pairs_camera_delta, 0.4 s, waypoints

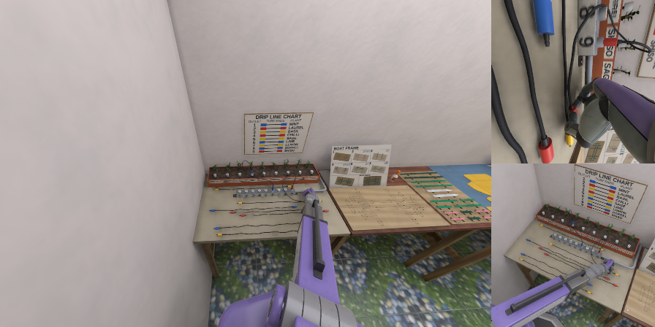R 447 239 1097, 68 41 61, -34 -56 76, 0, tips 17 38 104, 19 60 103, 7 32 72, -8 28 65, -17 31 57. Base. Camera 893, 0 -76 -64

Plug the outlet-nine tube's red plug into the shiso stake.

position x=+0 y=-27 z=-23 rotation rx=-0.4 ry=-0.3 rz=-0.1 grip=+1 thumb thumb_x=+2 thumb_y=+12 thumb_z=-8 index index_x=+2 index_y=-11 index_z=-6 middle middle_x=+0 middle_y=+1 middle_z=-2 ring ring_x=+0 ring_y=+0 ring_z=-3 little little_x=+0 little_y=+0 little_z=-2 | base forward=+0 left=+0 turn_left=+0.0
